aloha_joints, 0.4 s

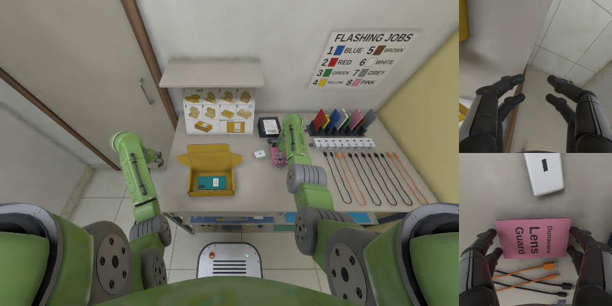R joints 9 27 29 30 32 -104 21, 614 -282 24, 0 0 -100, 100 5 0, 119, tips 19 -72 147, 18 63 148, -18 63 148, -18 -68 146. L joints 23 -5 33 89 46 -129 -44, 498 371 118, 24 10 -97, -38 92 0, 36, tips 18 26 146, 18 -26 147, -18 -26 147, -18 27 147. Torso joints 803. Base. Head 0 56. Camera 105 0 798, 56 0 -83, 0 -100 0
[0.398, -0.085, 0.582, 1.560, 0.810, -2.246, -0.770, 0.28, 0.018, 0.026, 0.146, 0.018, -0.026, 0.147, -0.018, -0.026, 0.147, -0.018, 0.027, 0.147, 0.156, 0.474, 0.498, 0.528, 0.565, -1.809, 0.362, 0.94, 0.019, -0.072, 0.147, 0.018, 0.063, 0.148, -0.018, 0.063, 0.148, -0.018, -0.068, 0.146, 0.803, 0.000, 0.000, 0.000, 0.000, 0.978]

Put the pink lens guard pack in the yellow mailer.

[0.398, -0.085, 0.582, 1.560, 0.810, -2.246, -0.770, 0.29, 0.018, 0.026, 0.146, 0.018, -0.026, 0.147, -0.018, -0.026, 0.146, -0.018, 0.026, 0.147, 0.156, 0.472, 0.504, 0.529, 0.568, -1.816, 0.366, 0.82, 0.019, -0.072, 0.147, 0.018, 0.056, 0.149, -0.018, 0.058, 0.149, -0.018, -0.056, 0.149, 0.803, 0.000, 0.000, 0.000, 0.001, 0.978]
